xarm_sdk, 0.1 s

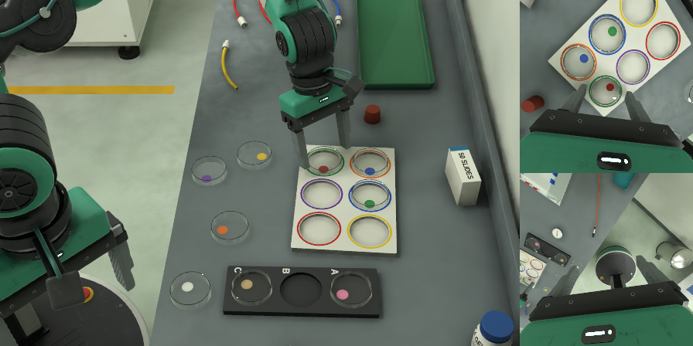R 577 25 1125, 0 0 -100, 0 -100 0, 110. L 393 549 857, 25 -4 -97, -16 -99 0, 74. Camera 999 -64 1685, -55 43 -71, 66 75 -6
right.set_servo_cartesian([577.5, 24.9, 1125.3, 179.9, 0.1, 0.0])
right.set_gripper_position(850)
left.set_servo_cartesian([392.8, 549.0, 857.4, 179.8, -14.5, -9.4])
left.set_gripper_position(572)

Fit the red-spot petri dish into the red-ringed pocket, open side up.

right.set_servo_cartesian([577.4, 25.0, 1125.3, 180.0, 0.1, 0.0])
left.set_servo_cartesian([392.8, 549.2, 848.5, 180.2, -14.7, -9.5])
